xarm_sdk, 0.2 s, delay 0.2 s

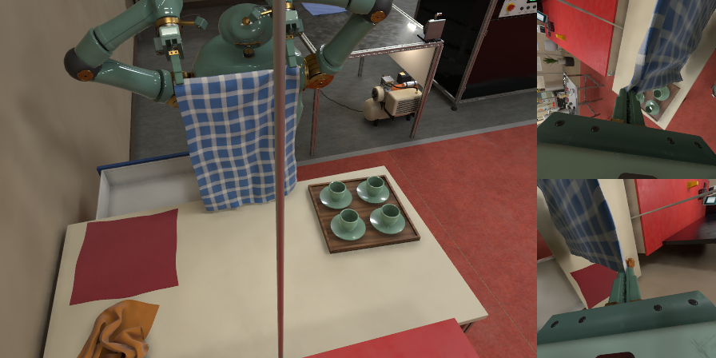R 355 -224 1287, 71 2 -71, 71 1 71, 3. L 352 77 1291, 70 1 -71, -71 -2 -70, 3. Base. Camera 1267 -184 1774, -71 14 -69, 22 97 -2
right.set_servo_cartesian([354.6, -224.4, 1287.4, 134.9, -0.4, 90.8])
right.set_gripper_position(20)
left.set_servo_cartesian([351.6, 76.8, 1290.7, -135.5, -0.5, -88.9])
left.set_gripper_position(20)
base.move(0.0, 0.0, 0.0)

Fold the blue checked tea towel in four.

right.set_servo_cartesian([377.5, -222.6, 1263.5, 135.7, -0.6, 90.8])
right.set_gripper_position(1)
left.set_servo_cartesian([374.4, 78.3, 1266.2, -136.3, -0.3, -88.8])
left.set_gripper_position(0)
